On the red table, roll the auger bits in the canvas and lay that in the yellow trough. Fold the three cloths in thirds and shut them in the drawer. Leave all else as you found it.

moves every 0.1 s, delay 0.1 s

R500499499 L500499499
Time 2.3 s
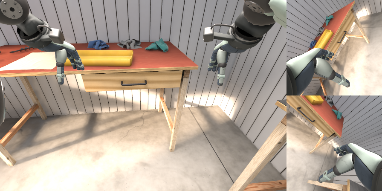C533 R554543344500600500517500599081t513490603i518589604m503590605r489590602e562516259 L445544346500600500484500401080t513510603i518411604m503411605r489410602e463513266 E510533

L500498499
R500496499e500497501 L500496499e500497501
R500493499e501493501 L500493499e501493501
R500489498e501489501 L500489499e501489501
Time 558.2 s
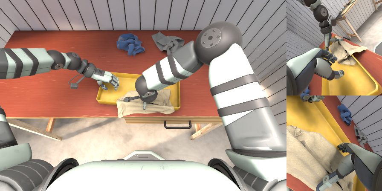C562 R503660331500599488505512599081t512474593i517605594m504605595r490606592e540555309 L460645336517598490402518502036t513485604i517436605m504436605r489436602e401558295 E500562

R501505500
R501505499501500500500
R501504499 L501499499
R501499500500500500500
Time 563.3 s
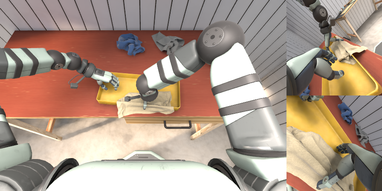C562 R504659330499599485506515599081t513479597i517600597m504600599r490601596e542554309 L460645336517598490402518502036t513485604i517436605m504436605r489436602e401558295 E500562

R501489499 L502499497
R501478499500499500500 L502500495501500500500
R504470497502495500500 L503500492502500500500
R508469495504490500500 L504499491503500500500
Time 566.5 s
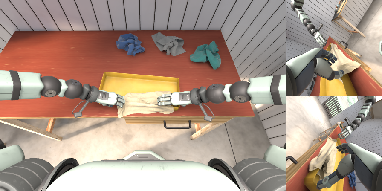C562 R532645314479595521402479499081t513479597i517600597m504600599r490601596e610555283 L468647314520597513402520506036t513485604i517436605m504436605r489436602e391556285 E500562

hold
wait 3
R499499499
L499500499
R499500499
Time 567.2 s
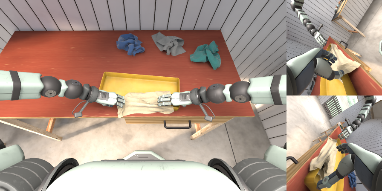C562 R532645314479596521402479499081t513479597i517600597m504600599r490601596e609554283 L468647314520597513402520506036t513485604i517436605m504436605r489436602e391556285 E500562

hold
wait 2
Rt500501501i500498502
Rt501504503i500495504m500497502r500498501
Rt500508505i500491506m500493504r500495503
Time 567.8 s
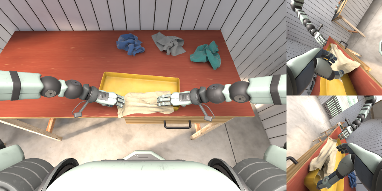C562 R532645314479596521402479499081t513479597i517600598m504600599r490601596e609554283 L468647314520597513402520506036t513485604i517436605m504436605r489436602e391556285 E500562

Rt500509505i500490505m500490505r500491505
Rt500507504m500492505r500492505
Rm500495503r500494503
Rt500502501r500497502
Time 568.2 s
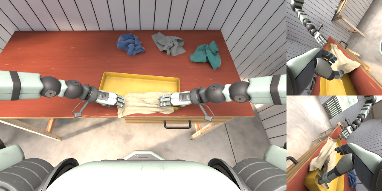C562 R532645314479596521402479499081t513488603i517590604m504591605r490592601e609554283 L468647314520597513402520506036t513485604i517436605m504436605r489436602e391556285 E500562

hold
Rt499502501i500495502m500498500r500497500 Lt500501500i500499500m500499500r500499500
R501500498501499500500t500505502i500490502m500495500r500494500 L501501498501500500500
R502502497503499500500t500508501i500488501m500492500r500491500 L501503497
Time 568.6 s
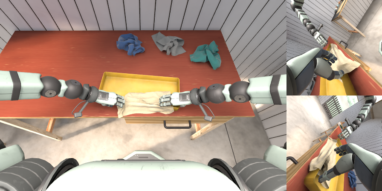C562 R532645314479595521402479499081t513490604i517585605m504588605r490588602e609555283 L468647314520597513402520506037t513486604i518436605m504436605r489436602e391557285 E500562

R503504496504498499500t500510501i500488500m500490500r500490500 L502505496501500501500
R503505496505498499500t500511500i500491499m500489500r500490500 L502507496502500501500
R504505496506498499500t499511500i500491500m500489500r500489500 L502508495502499502500
R504505496507498499500t500511500i500490500m500489500r500489500 L502508495502499502500
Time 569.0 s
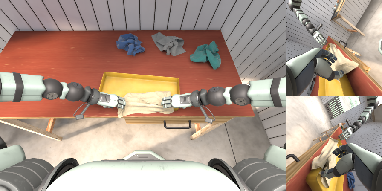C562 R533647313480594527402480495057t513503605i517571605m504575605r490575602e611556282 L469650313519597515402518506038t513486604i518435605m504435605r489436602e391558286 E500562

R504505496507498499500t500511500i500495500m500489500r500489500 L502508495502500502500
R504506495506498499500t500504500i500496500m500495500r500495500 L502508495502500501500
R504506495506498499500t500503500m500495500r500496500 L502508494502500501500
R503505496506497499500t500503500 L502508495502500502500
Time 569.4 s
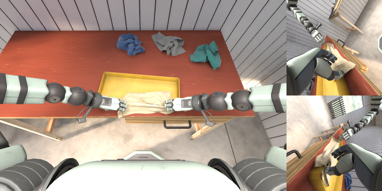C562 R535650312480591535402482490041t513512605i517564605m504566606r490566602e612558281 L470653311517597518401516507038t513486604i518435605m504435605r489436602e392560288 E500562

R503505496506497500500t500508499i500495499m500497499 L502508496
R504506496506498499500t500500499i500499500m500499500 L502508496501499501500e502510503
R504507496506498499500t500502500i500499500m500499500 L501509497
R503507496506498499500t500499500i500502500m500501500 L501509497501500500500
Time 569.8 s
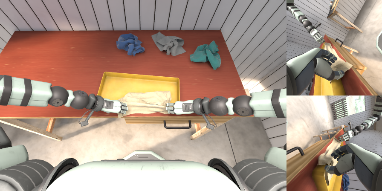C562 R536652311480588542402485485035t513515604i517562605m504563605r490564602e613561279 L470657310515597520401514506038t513486604i518435605m504435605r489436602e393563289 E500562

R503510497505498499500 L501509499
R502512498504498500500 L501509499
R500514499503499500500 L501508500
R498513499 L500507499
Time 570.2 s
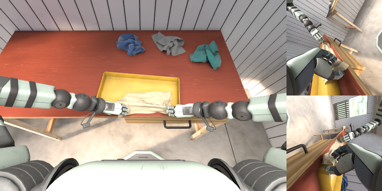C562 R537657311479586547403486482036t513516604i517563605m504564605r490564602e613565280 L471661310515597520401514507038t513486604i518435605m504435605r489436602e394565291 E500562

R498510500 L500506499
R499507500 L500504499
R499504500 L500502499
Rr499500500
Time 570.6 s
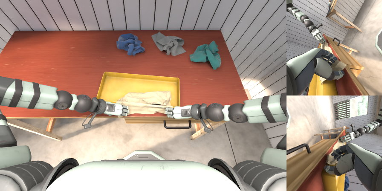C562 R537661311479586547403486482036t513516604i517563605m504564605r490564602e612567283 L471663310515597520401514507038t513486604i518435605m504435605r489436602e395567291 E500562

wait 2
R498500500
R496500500 L501500499
R494500500
R494499500 L501500500500500501500
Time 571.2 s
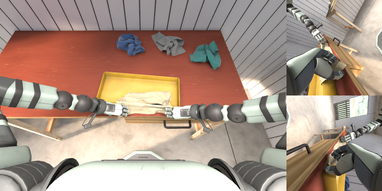C562 R536661311479586548403486482036t513516604i517563605m504564605r490564602e611568284 L471663310515597520401514507038t513486604i518435605m504435605r489436602e395567292 E500562

R494499500 L501500500
R494500500
R494500500 L501500499
R494500500 L501500499
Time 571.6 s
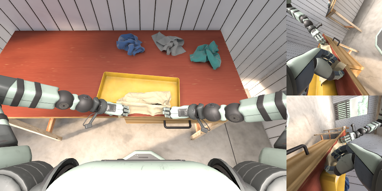C562 R533661311479586547403486482036t513516604i517563605m504564605r490564602e610568285 L471663310514597520401513507038t513486604i518435605m504435605r489436602e395567292 E500562

R493499500 L501500499
R494500500 L501499499
R494500500 L502499499
R494500500
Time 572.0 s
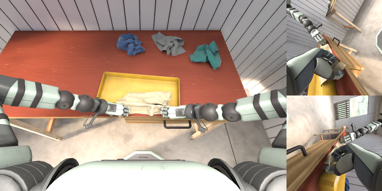C562 R531661311479586547403486482036t513516604i517563605m504564605r489564602e608569287 L472663310514597520401513507038t513486604i518435605m504435605r489436602e396567293 E500562

R494499500 L501500499
R495499500 L501500499
R497500500
hold
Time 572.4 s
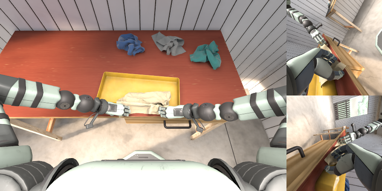C562 R529661312479586547403486482036t513516604i517563605m504564605r489564602e607569289 L473663310514597520401513506038t513486604i518435605m504435605r489436602e396567293 E500562

hold
R500499499r500500501
Rt500501500i500499500m500499500r500498500 Lt500498500i500502500m500502500r500502500
Rt500504500i500496500m500495500r500495500 Lt500495500i500505500m500505500r500506500
Rr500494500 L500500500
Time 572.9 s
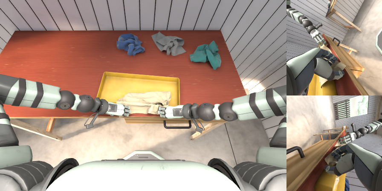C562 R529661312479586547403486482033t513517604i517562605m504563605r490563602e607569289 L473663310514597520401513507035t513484604i517437605m504437605r489438602e396567293 E500562

Rt500504500i500496500m500495500 Lt500496500i500505500m500505500r500506500
R501500500t500503500i500496500m500495500r500494500 L500500499t500496500i500505500m499505500r500506500
Rt500503500i500496500m500495500r500494500 Li500505500m499505500r500506500
Rt500503500i500496500m500495500r500494499 Lt500496500i500505500m500505500r500506500
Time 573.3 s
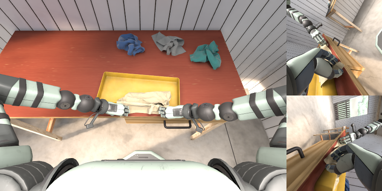C562 R529661312479586547403486482023t513521604i517557605m504556605r490558603e607569289 L473664310514597520401513507023t513480604i517444605m503443605r489445603e396567293 E500562

Rt500503500i500496500m500495500r500494499 Lt500496500i500505500m500505500r500506500
Rt500503500i500496500m500495500r500494499 Lt500496500i500505500m500506500r500506500
Rt500504500i500496500m500495500 Lt500496500i500505500m500506500r500506500
Ri500496500m500495500r499495500 Lt500496500i500505500m500506500r500506499
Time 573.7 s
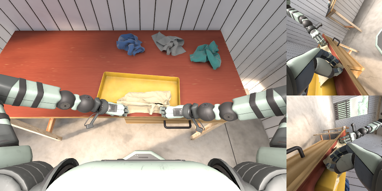C562 R529661312479586547403487482015t513524604i517552605m504550605r490552602e607569289 L473664310514597520401513507013t513476604i517449605m503450606r489452603e396567293 E500562

Rt499504500i501496500m500495500r499496500 Lt500496500i500506500m500506500r500506499
Rt499504500i501496500m500495500r500495500 Lt500495500i500506500m500506500r500506500
Rt500504500i500496500m500495500r500495500 Lt500495500i500506500m500506500r500505500
Rt500504500i500496500m500495500r500495500 Lt500495500i500506499m500506500r500504500
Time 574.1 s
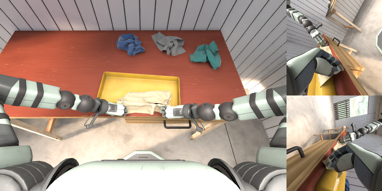C562 R529661312479586547403486482005t512529604i518548605m504544605r490547602e607569289 L473664310514597520401513507001t513470605i518456606m503457606r489459603e396567293 E500562

Rt500504500i500496500m500495500r500495500 Lt500495500i500506498m500505499
Rt500504500i500495500m500495500r500494500 Lt500495500
Rt500504500i500495500r500494500 Lt500494500
Rt500504500i500495499 Lt500493499
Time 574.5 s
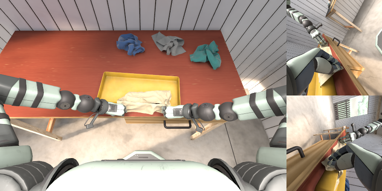C562 R529661312479586547403486482000t513532605i518543606m504539606r489541603e607569289 L473664310514597520401513507000t513468605i518459605m503460606r489461602e396567293 E500562

Rt500505500i500495498 Lt500491499
Rt500506500 Lt501488496i499503499m501504498
Rt500507499 Lt503473487i498512494m501509495
Rt500509498i499499500m500498499 Lt505459476i497522488m502514492
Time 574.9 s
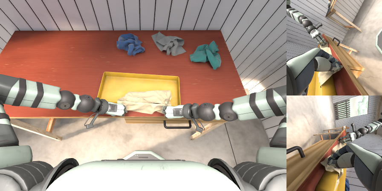C562 R529661312479586547403486482000t512534606i518541605m504539606r489539603e607569289 L473664310514597520401513507000t513464605i518458606m504459606r489461602e396567293 E500562

Rt502519492i498491497m500494497 Lt506459473i496525486m501515491
Rt504532482i497483491m501489493
Rt507539473i497475486m502486491 Lt506467476
Lt507469478
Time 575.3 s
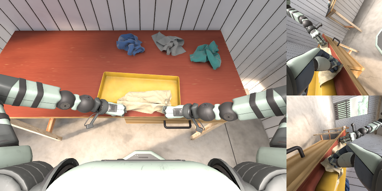C562 R529661312479586547403486482000t512542603i518541605m503538605r489539603e607569289 L473664310514597520401513507000t511450600i518461604m504468602r489461602e396567293 E500562

Rt507533476 Lt507474480m501506496
Lt507475481
Rt507530478i497478487 Lt507476482
Li497520488
Rt507529479
hold
Li497520488
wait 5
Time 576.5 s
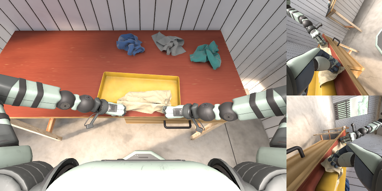C562 R529661312479586547403486482000t511547600i518539604m503537605r489539603e607569289 L473664310514597520401513507000t511448599i518462604m504468601r489461602e396567293 E500562

hold
hold
hold
hold
Rm502489493
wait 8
R501499499 L500500500
hold
R501499498
R501500498 L500500499
R501500498
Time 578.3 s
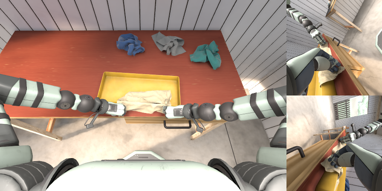C562 R529661311479586547403486482000t511547600i518539604m503537605r489539603e608569288 L473664310514597520401513507000t511448599i518462604m504468601r489461602e396567293 E500562

R501500497
R501499496
R501499496
R501500496
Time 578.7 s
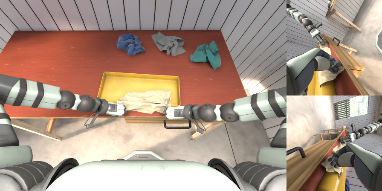C562 R530661311479586547403486482000t511547600i518539604m503537605r489539603e608569288 L473664310514597520401513507000t511448599i518462604m504468601r489461602e396567293 E500562

R501500495t501491503i500501500m500502500r500501500
R501500495t501490504i500502499m500505500r500503500
R500499496t500492504i501501500m500504500
Rt500501500i500495498m500500499
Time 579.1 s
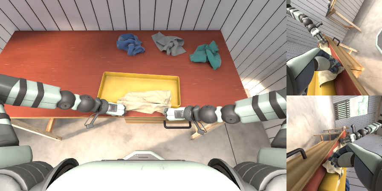C562 R530661309479586547403486482000t512545602i519542605m503540605r489541603e609569287 L473664310514597520401513507000t511448599i518462604m504468601r489461602e396567293 E500562

Rt500498500i500496499m500500499
Rt499492502i500499500m500501500
hold
Rt498494501i500499500
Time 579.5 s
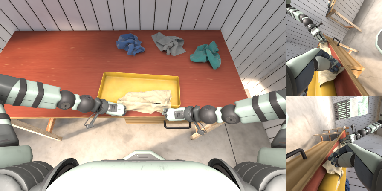C562 R530661309479586547403486482000t512545602i520542605m503540605r489542603e609569287 L473664310514597520401513507000t511448599i518462604m504468601r489461602e396567293 E500562

Rt498494501i500499500
hold
Rt498495501i500499500
Rm500501500
Rt497495501i501500500
hold
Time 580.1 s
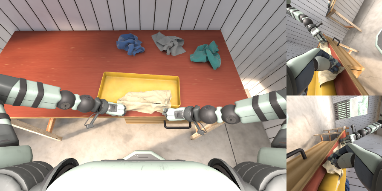C562 R530661309479586547403486482000t512543601i521541605m503540604r489542603e609569287 L473664310514597520401513507000t511448599i518462604m504468601r489461602e396567293 E500562

hold
Rm500501501
hold
hold
hold
Rt496496501
hold
Ri501502501
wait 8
Ri501501500
hold
Rt496495501
hold
hold
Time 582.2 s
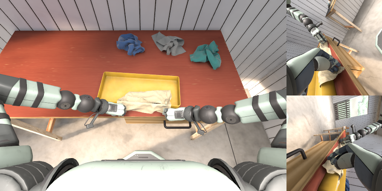C562 R530661309479586547403486482000t512542600i522543605m503539604r489542603e609569287 L473664310514597520401513507000t511448599i518463604m504468601r489461602e396567293 E500562

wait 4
Ri499500500
hold
hold
hold
Ri500499500
hold
hold
Ri499499500
hold
hold
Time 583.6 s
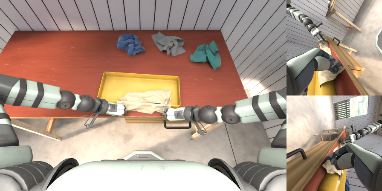C562 R530661309479586547403486482000t512541600i521542606m503539604r489542603e609569287 L473664310514597520401513507000t511448599i518463604m504468601r489461602e396567293 E500562

hold
hold
hold
hold
hold
hold
hold
hold
Rt495496501
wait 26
R499497498500501500500i501499500m499502501 L499498499501499499500t507477483m501505497
R498494498500502500500t496491502i500503501m499506502r500504500 L499496499502499499500t505487491i498510494m500498500r500495501
R496491497500502500500t495481502i501511502m498514502r500513501 L498494498503499498500t503512503i500491502m498482505r499485501
R495489497500503500500t496475502i500519502m499517502r500516500 L498493498504499497500t502533505i502477502m498475504r500478501
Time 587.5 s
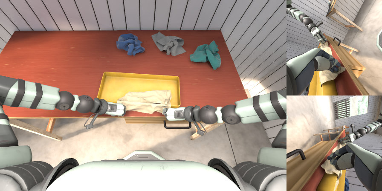C562 R529659308480586548402486484000t510536601i522545606m502544606r489546603e609568286 L472662310515596523401514506000t512449599i518461604m504466602r489456603e395567292 E500562

R493489498500504500500t498480501i499517500m500513500e502498498 L497493498505499496500i500477502m499474504r500480500
R491490500500504500500t501489501i499512500m501511500r500508499 L497493498505499495500t501531507m499476505r501489499
R489493500500504500500t502496501i498506498m501506499r500505499 L497493498505498495500t500533508i500480503r501494499
R487494501500505500500 L497493499505498494500t499534508i500480504m499480507
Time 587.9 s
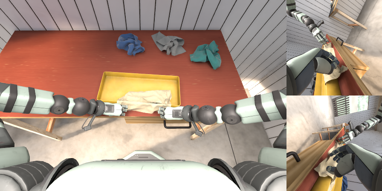C562 R526655309483586549401486490031t509516603i521561607m502560606r489559602e609568287 L472659310521593529402520505000t513452596i519455602m504460597r489438602e390568287 E500562

R487497502500505500500t502501501i498501499 L496495500506498494500
R487497502500504500500i499500499 L495497501506498493500m500485504
R487499502500504500500i499499499 L495498501506498493500
R487499502500505500500t501501500 L495499502506498493500
